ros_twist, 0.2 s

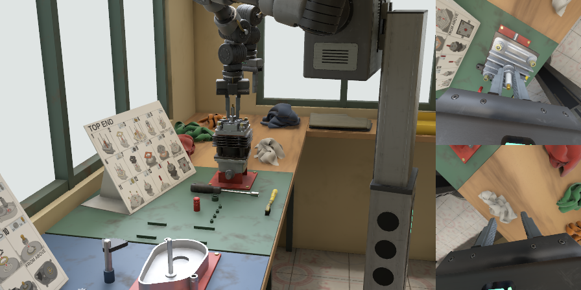R 489 -310 1083, 0 0 -100, 98 -20 0, 52. L 425 -13 1047, 0 0 -100, -91 -41 0, 20. Base. Camera -250 1547 1435, 41 -87 -28, -91 -42 -1

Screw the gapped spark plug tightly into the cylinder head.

right_twist: {linear: {x: 0.000, y: 0.000, z: 0.000}, angular: {x: 0.00, y: 0.00, z: 0.00}}
right_gripper: {position: 0.052}
left_twist: {linear: {x: 0.000, y: 0.000, z: 0.000}, angular: {x: 0.00, y: 0.00, z: -2.07}}
left_gripper: {position: 0.016}
cmd_vel: {linear: {x: 0.000, y: 0.000}, angular: {z: 0.00}}
